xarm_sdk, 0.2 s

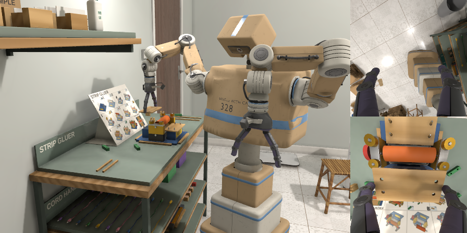R 51 -588 982, 0 0 -100, 91 40 0, 126, tips 0 -81 142, 0 81 142. L 387 219 996, 0 0 -100, 0 -100 0, 126, tips 0 75 146, 0 -74 147. Base. Camera 1229 628 1354, -73 -64 -24, -66 75 -1
right.set_servo_cartesian([51.2, -587.9, 982.3, 179.8, 0.0, 113.8])
right.set_gripper_position(850)
right.move_thumb(0.0, -81.0, 142.4)
right.move_index(0.0, 81.0, 142.2)
left.set_servo_cartesian([387.2, 219.1, 996.4, -179.9, -0.1, 0.0])
left.set_gripper_position(850)
left.move_thumb(0.0, 74.6, 146.0)
left.move_index(0.0, -74.0, 146.6)
base.move(0.0, 0.0, 0.0)

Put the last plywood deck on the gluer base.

right.set_servo_cartesian([56.5, -587.0, 982.8, 180.2, -0.1, 113.8])
right.move_thumb(0.0, -74.8, 144.4)
right.move_index(0.0, 71.4, 146.2)
left.set_servo_cartesian([392.3, 220.2, 994.2, -180.0, 0.2, 0.0])
base.move(0.5, 0.0, 0.0)
